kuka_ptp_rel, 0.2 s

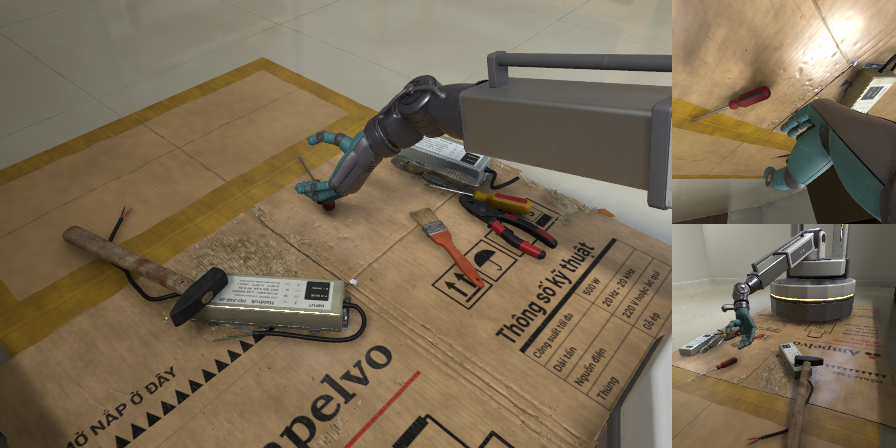R joints 11 69 213 -131 44 -35, 850 -57 122, 96 18 -20, -27 43 -86, 59, tips 15 10 122, 21 85 123, 4 85 123, -13 85 119, -28 87 105. Torso joints 10. Camera 325 434 655, 51 -53 -68, -72 -69 0

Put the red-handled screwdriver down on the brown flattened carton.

PTP_REL {A1 -0.73, A2 0.39, A3 -3.7, A4 -4.47, A5 -1.80, A6 11.44}
GRIP(59.7)
